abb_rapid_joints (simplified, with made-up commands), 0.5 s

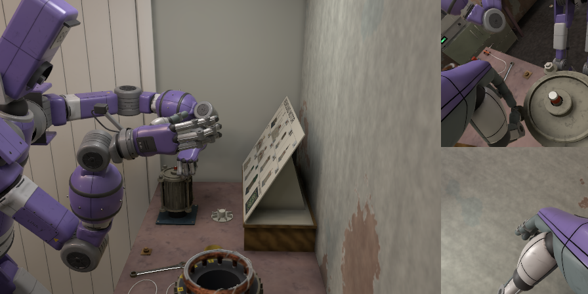R joints 60 -3 15 136 8 -70 79, 545 -237 489, 83 53 18, 52 -85 10, 96, tips 15 -12 123, 21 106 124, 4 106 125, -13 107 122. L joints 111 40 -92 68 127 -88 -95, 517 176 163, 0 0 -100, 52 85 0, 2, tips 18 -34 106, 18 -57 108, 7 -44 63, -10 -43 56. Torso joints 448. Base. Camera 525 -1099 747, 7 93 -35, 100 -8 0
T_ROB_R: MoveAbsJ [59.9,-2.9,14.9,135.7,7.6,-70.1,79.2], v10, fine, tool0;
T_ROB_R: g_MoveTo 96.0;
T_ROB_R: Set_thumb [15.0,-12.1,123.1];
T_ROB_R: Set_index [21.1,105.7,124.2];
T_ROB_R: Set_middle [4.0,106.3,125.3];
T_ROB_R: Set_ring [-12.5,106.7,121.6];
T_ROB_L: MoveAbsJ [111.5,39.6,-92.4,68.0,126.6,-88.2,-95.1], v10, fine, tool0;
T_ROB_L: g_MoveTo 1.6;
T_ROB_L: Set_thumb [17.8,-34.0,106.2];
T_ROB_L: Set_index [18.4,-56.7,108.4];
T_ROB_L: Set_middle [6.8,-44.5,63.0];
T_ROB_L: Set_ring [-10.3,-43.2,56.3];
Set_torso [448.4];
Set_base [0.0,0.0,0.0];

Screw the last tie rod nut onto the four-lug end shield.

T_ROB_R: MoveAbsJ [59.9,-2.9,14.8,135.8,7.6,-70.1,79.3], v10, fine, tool0;
T_ROB_R: Set_thumb [14.9,-12.0,123.1];
T_ROB_L: MoveAbsJ [111.5,42.8,-91.8,72.4,126.1,-82.8,-86.7], v40, fine, tool0;
T_ROB_L: g_MoveTo 7.3;
T_ROB_L: Set_thumb [17.7,-29.3,106.4];
T_ROB_L: Set_index [17.9,-62.2,108.6];
T_ROB_L: Set_middle [6.8,-44.0,65.0];
T_ROB_L: Set_ring [-10.3,-42.8,57.7];
